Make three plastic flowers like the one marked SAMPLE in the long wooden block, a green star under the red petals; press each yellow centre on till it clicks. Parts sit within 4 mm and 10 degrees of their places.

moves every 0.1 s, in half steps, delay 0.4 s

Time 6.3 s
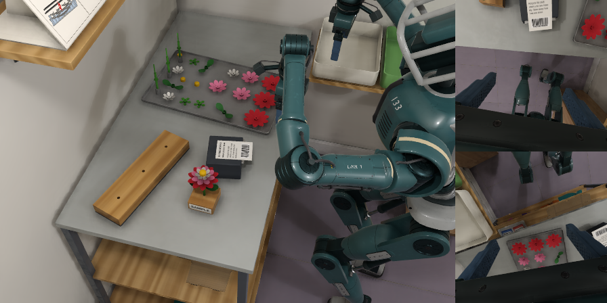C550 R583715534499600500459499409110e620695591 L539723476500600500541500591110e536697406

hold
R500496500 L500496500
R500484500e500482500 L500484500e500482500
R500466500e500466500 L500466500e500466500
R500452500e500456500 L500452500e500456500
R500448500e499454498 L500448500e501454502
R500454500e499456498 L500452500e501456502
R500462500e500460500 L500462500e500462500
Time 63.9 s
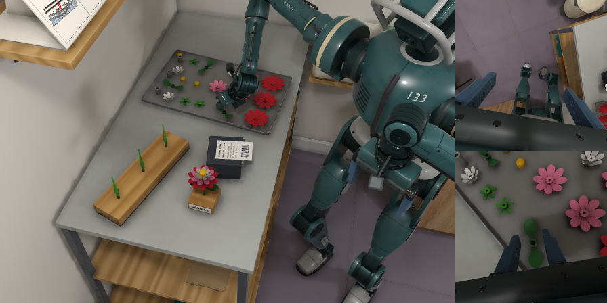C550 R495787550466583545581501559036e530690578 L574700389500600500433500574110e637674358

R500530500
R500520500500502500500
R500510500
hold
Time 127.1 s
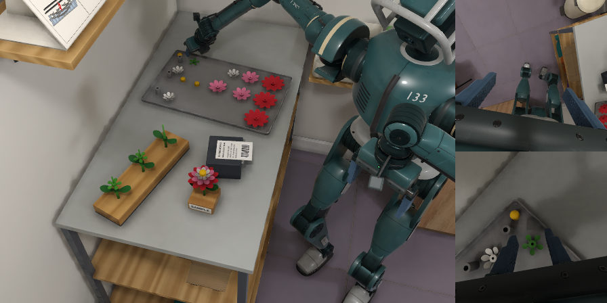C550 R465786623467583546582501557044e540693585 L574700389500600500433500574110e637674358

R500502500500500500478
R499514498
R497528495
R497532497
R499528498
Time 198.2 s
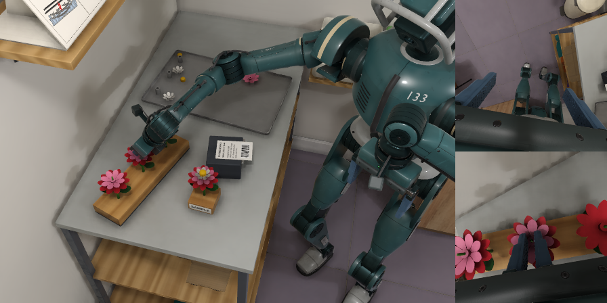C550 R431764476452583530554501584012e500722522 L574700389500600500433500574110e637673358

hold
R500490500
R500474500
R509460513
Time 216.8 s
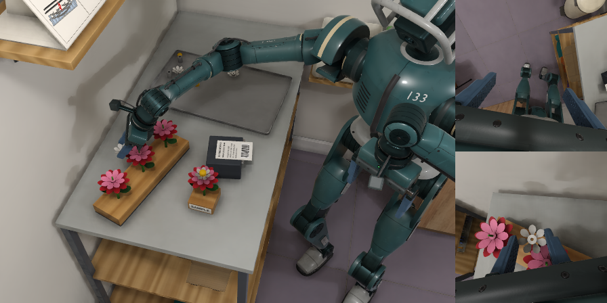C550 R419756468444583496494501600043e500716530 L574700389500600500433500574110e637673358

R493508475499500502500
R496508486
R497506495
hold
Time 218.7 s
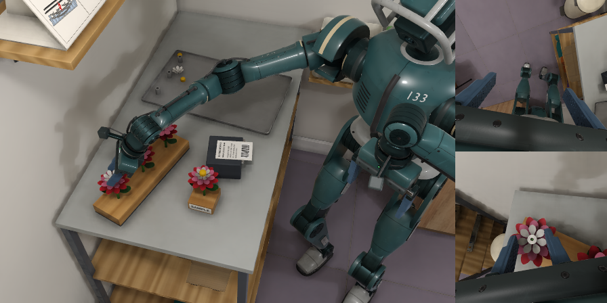C550 R415761450444583495491501600043e499717506 L574700389500600500433500574110e637673358

hold
R500500500500500500515
R500500500500500500507
hold
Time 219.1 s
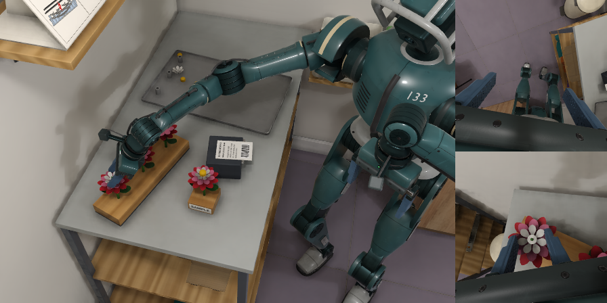C550 R415762450444583495491500600043e499718506 L574700389500600500433500574110e637673358

hold
R500490500
R500474500
R509466513
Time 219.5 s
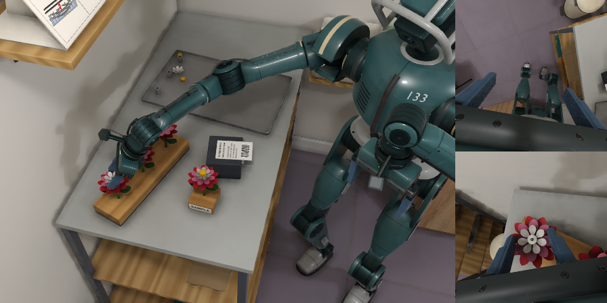C550 R415762450444583495491501600050e499718506 L574700389500600500433500574110e637673358

R525472541
R540482569500502500506
R550490584500506500500
R554496590501508498500
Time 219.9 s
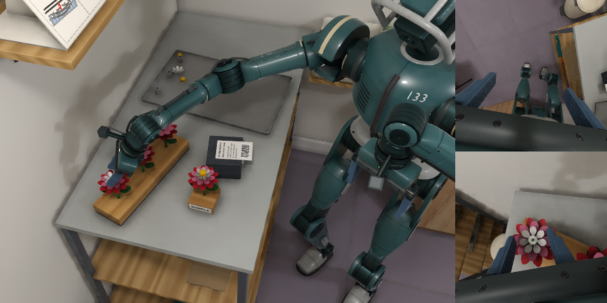C550 R415759450444583495491501600050e499717506 L574700389500600500433500574110e637673358

R556500592501510498500
R556502592499512498500
R555504594501512498500
R555504594501512498500
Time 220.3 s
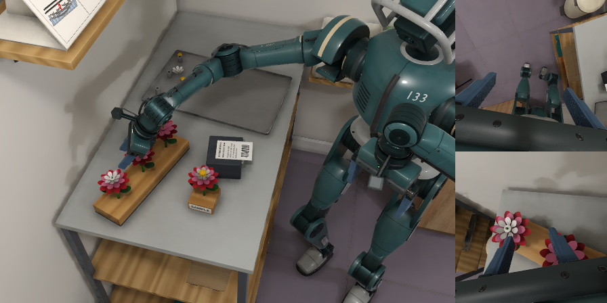C550 R425755467443582497495500600056e500717530 L574700389500600500433500574110e637673358

R556506592500514500500
R556506592500514500500
R555508594501514498500
R555508594499514498500
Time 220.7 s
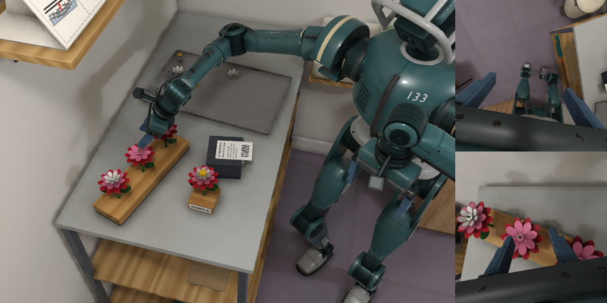C550 R435755485443582501502500600056e505715546 L574700389500600500433500574110e637673358

R555508594499516498500
R555508594501516498500
R556510592501516498500e558434543
R556510592500516500500e562438538
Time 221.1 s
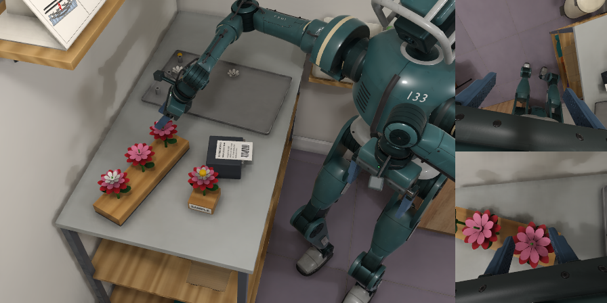C550 R447757504443582506512501599056e514704564 L574700389500600500433500574110e637673358

R555510594500516500500
R555510594500516500500
R556512592501516498500
R556514592501516498500
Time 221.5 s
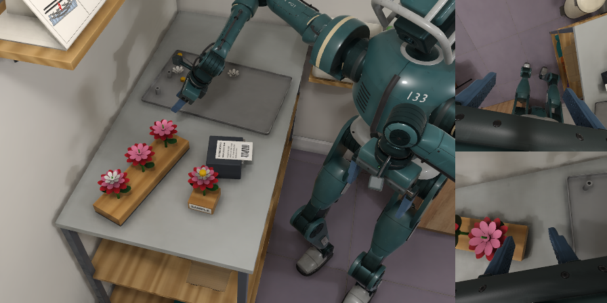C550 R459759524445583513523501597056e526689576 L574700389500600500433500574110e637674358

R556516592500514500500e559460512
R556516590500514500500e559468512
R556518590500514500500e556476509
R554520592500514500500
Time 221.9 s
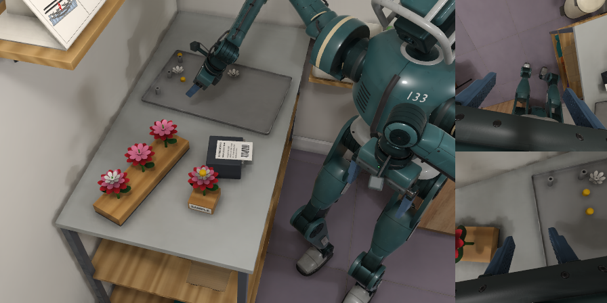C550 R470761544447583519535501594056e540676581 L574700389500600500433500574110e637673358

R554522590500514500500
R554526590501512498500
R554530590501512498500e545502510
R553534587500510500500
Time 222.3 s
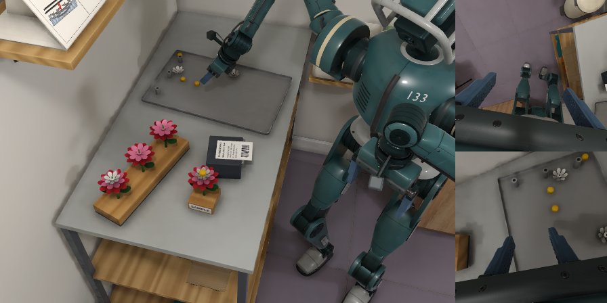C550 R484766566449582525545501589056e555667584 L574700389500600500433500574110e637674358

R552538585500510500500
R548542577501508498500
R540546562500506500500
R530546547
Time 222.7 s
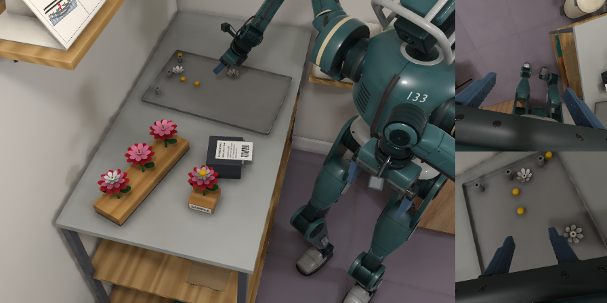C550 R493771583452583529552501585056e562666585 L574700389500600500433500574110e637674358

R520544529
R510534514
R503522505e502522507
R499512502e499514504
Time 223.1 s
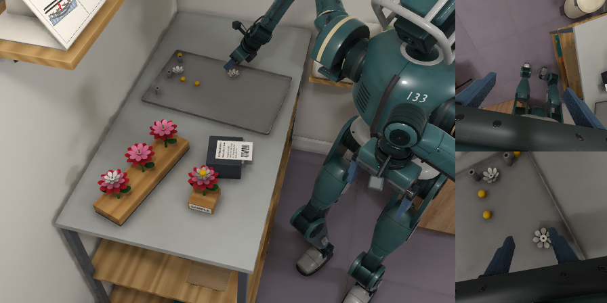C550 R503781598453583531556501583056e570671588 L574700389500600500433500574110e637674358

Re499506502
hold
hold
hold
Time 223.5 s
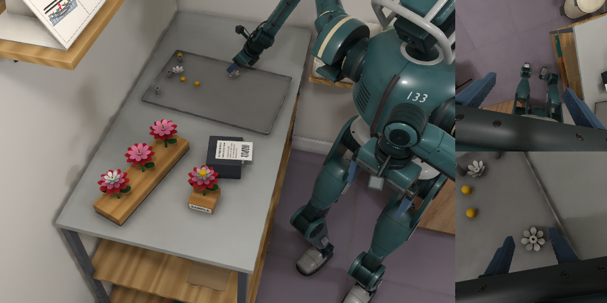C550 R504787601453582531556501583056e572678590 L574700389500600500433500574110e637673358

R498514499501500498494
R496528499
R496532499500498500500
R498526501
R500518500
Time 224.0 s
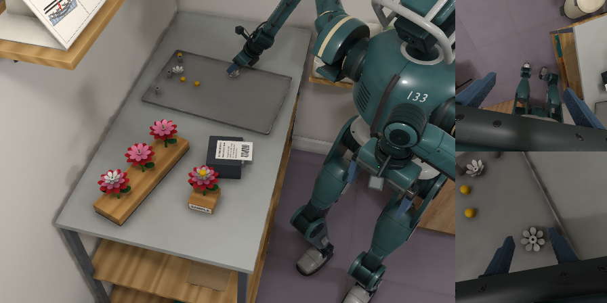C550 R504787601453582531556501583056e572679590 L574700389500600500433500574110e637673358

R500510500
hold
hold
R501500498500500500460
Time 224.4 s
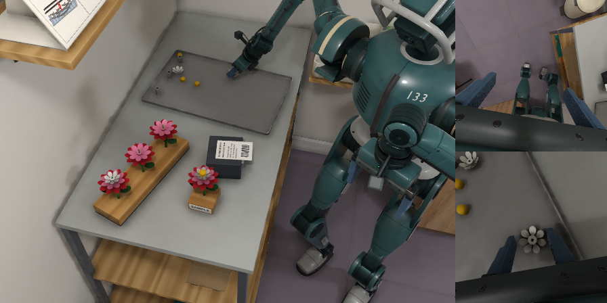C550 R504793601453583531555501583050e570684591 L574700389500600500433500574110e637673358

R501500498500500500460
R500500500500500500460
R500500500500500500490
R500500500500500500490
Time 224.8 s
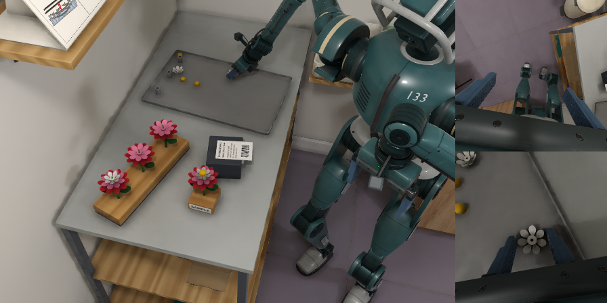C550 R504794601453583531556501583050e570685591 L574700389500600500433500574110e637673358

R500500500500500500490
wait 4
R500486500
R500472500
R496454493e505462491
R489442482e502452488
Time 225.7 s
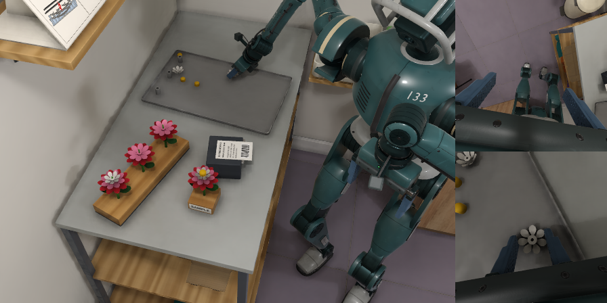C550 R504794601453583531556501583043e570685591 L574700389500600500433500574110e637673358

R476434463e486444483
R465432443e475446480
R457442428e468458482
R452450423e465474485
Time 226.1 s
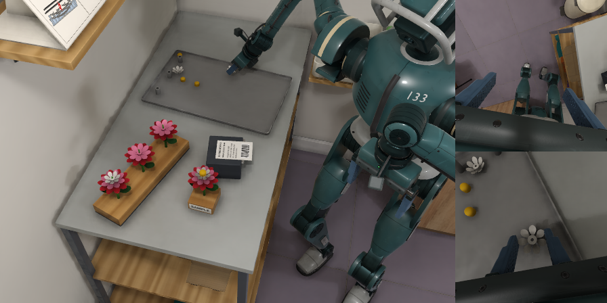C550 R503787600453583531556501583043e570680590 L574700389500600500433500574110e637673358

R450460418
R448464415
R449468413
R449472413e451520496
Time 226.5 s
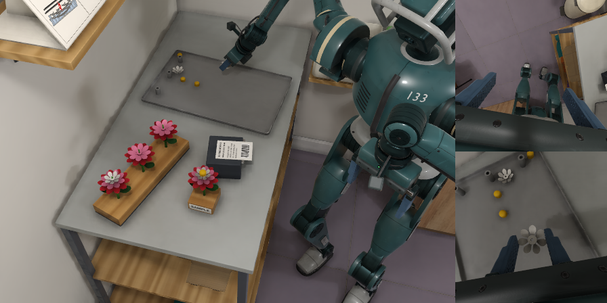C550 R496774587453583531556500583043e566669586 L574700389500600500433500574110e637673358

R447476413e449532497
R447478413499498502500e444536493
R447482413e436542489
R447482413e435552488
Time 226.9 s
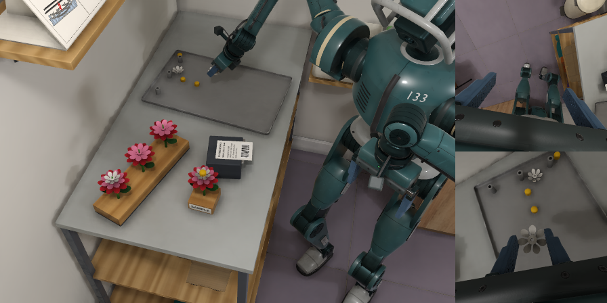C550 R485766569453583531556500583043e556667584 L574700389500600500433500574110e637673358

R446484410
R446486410
R448488411502498501500
R448488411
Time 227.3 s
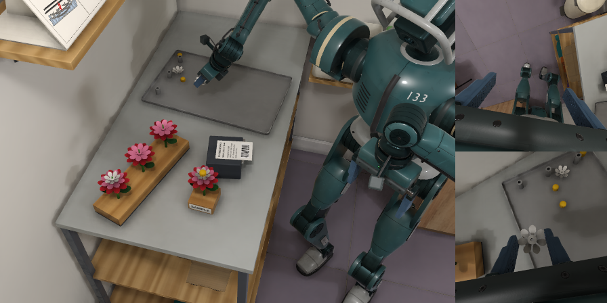C550 R474761550453583530555501583043e544674583 L574700389500600500433500574110e637673358

R446490410
R446490408
R448492409
R448494411
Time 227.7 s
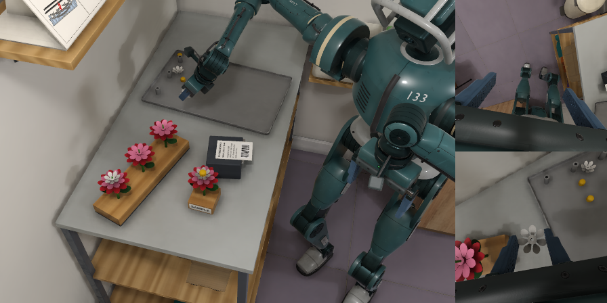C550 R463758531453583531555500584043e529688577 L574700389500600500433500574110e637673358

R446494410
R446494410500498500500e454540411
R448498409
R448498411
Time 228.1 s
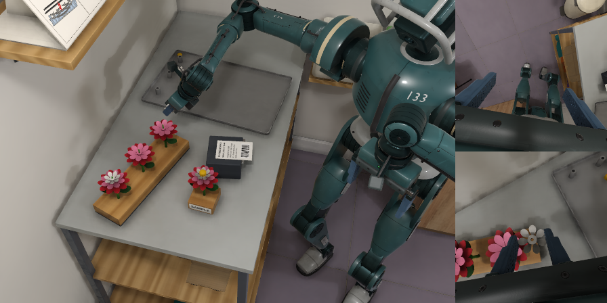C550 R452756512453583531555500584043e514704564 L574700389500600500433500574110e637673358

R454502419
R458504431
R468506448
R476506461
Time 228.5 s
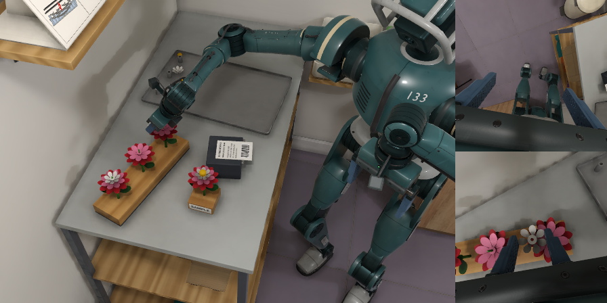C550 R441755493453583530554500584043e504714545 L574700389500600500433500574110e637673358

R484508476
R491508489499500502500
R497506497
hold
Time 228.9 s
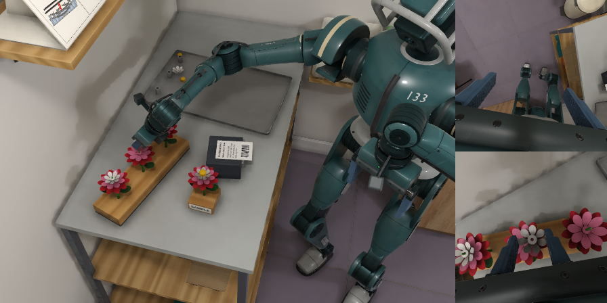C550 R432756478453583530554500584043e499717524 L574700389500600500433500574110e637673358

R500500500
hold
hold
R498502499
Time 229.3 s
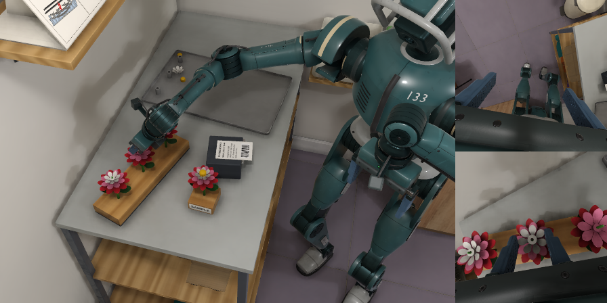C550 R431758476453583530554500584043e499717523 L574700389500600500433500574110e637673358

R499504498
R499506498
R500508500
R500510500
R500510500
R500510500
R500510500
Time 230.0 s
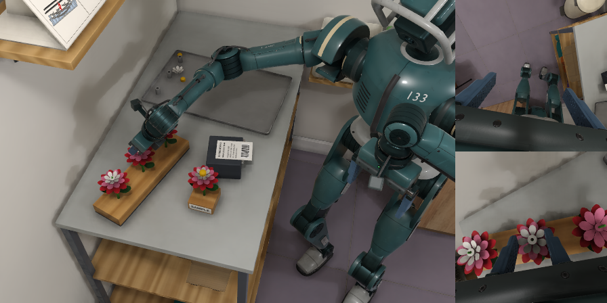C550 R431758476453583530554500584043e499718522 L574700389500600500433500574110e637673358

R500510500
R500508500
R500506500
hold
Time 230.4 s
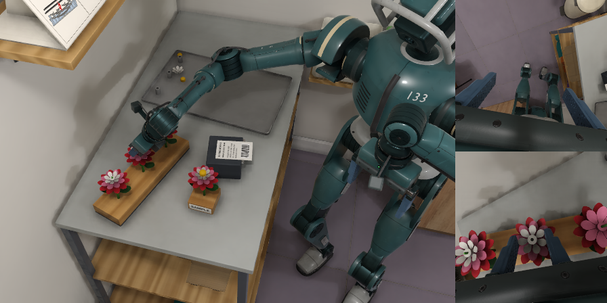C550 R431760476453583530554500584043e499718522 L574700389500600500433500574110e637673358

hold
hold
R500500500500500500514
R500500500500500500507
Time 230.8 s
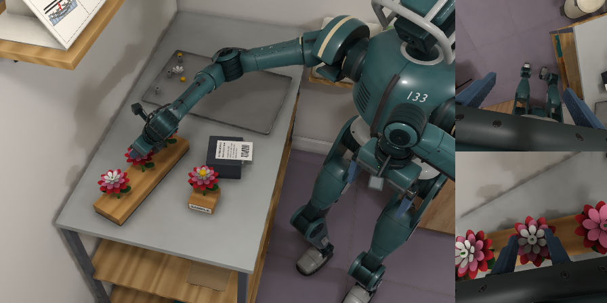C550 R431762476453583530554500584043e500719522 L574700389500600500433500574110e637673358

hold
hold
R500490500
R500472500
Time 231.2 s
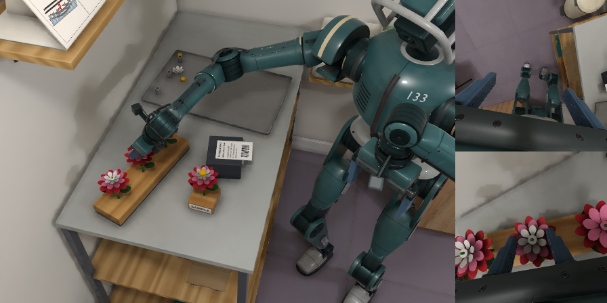C550 R431762476453583530554500584051e500719522 L574700389500600500433500574110e637673358

R503464518
R508470548500502500500
R511480581500508500506
R513490600500514500500
R517498608500520500500
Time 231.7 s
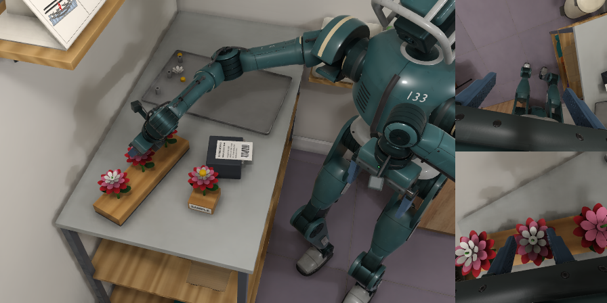C550 R431758477452583530554501584050e499718523 L574700388500600500433500574110e637673358

R517502610500522500500
R517504610500524500500
R517506610500526500500
R519508610501530498500
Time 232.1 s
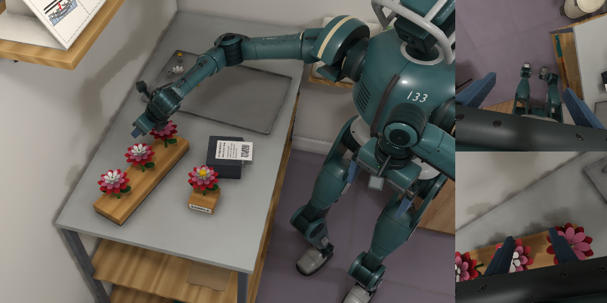C550 R433755494454582533560501580056e501716535 L574700389500600500433500574110e637673358

R519508610501530498500
R517508610500530500500
R517510610500532500500
R519514610500532500500
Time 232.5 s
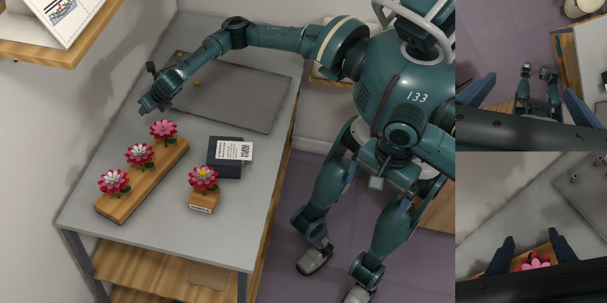C550 R437756518461582541574501567056e507712551 L574700389500600500433500574110e637673358

R519516608500532500500
R519516608500532500500
R517518608500532500500
R517522608502530501500
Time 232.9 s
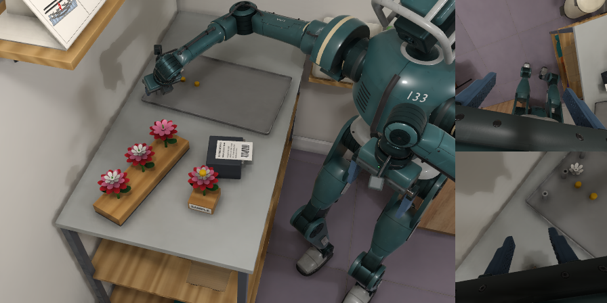C550 R441758541472583549587501549056e513706562 L574700389500600500433500574110e637673358

R518524606502530501500
R519526604500528500500
R517530601500526500500
R515538601500524500500
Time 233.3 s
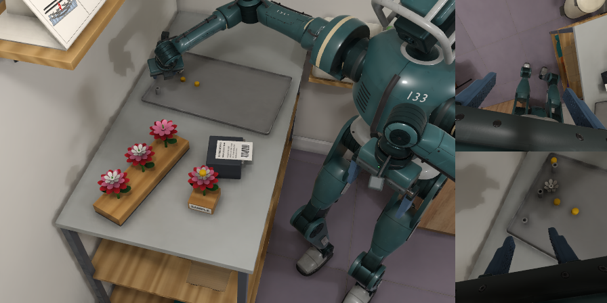C550 R445763567486582555597501524056e519699570 L574700389500600500433500574110e637673358

R515544596500520500500
R514548586500516500500
R512552571500512500500
R508550550502508501500
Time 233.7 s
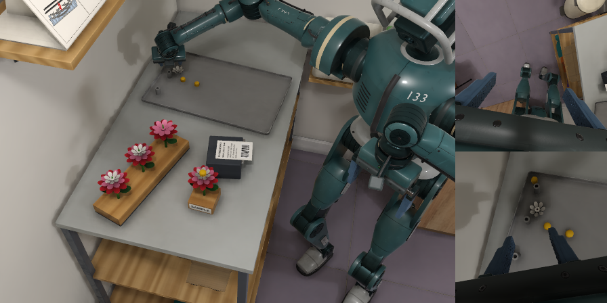C550 R448769587496583556600501506056e520697571 L574700389499600500433500574110e637673358

R504544528502504501500
R502534513
R500524506
R499514502
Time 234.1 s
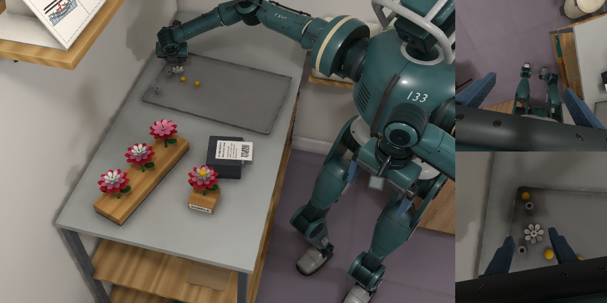C550 R451780604503583556600500495056e518702569 L574700389499600500433500574110e637673358

hold
hold
hold
R500500500500500500492
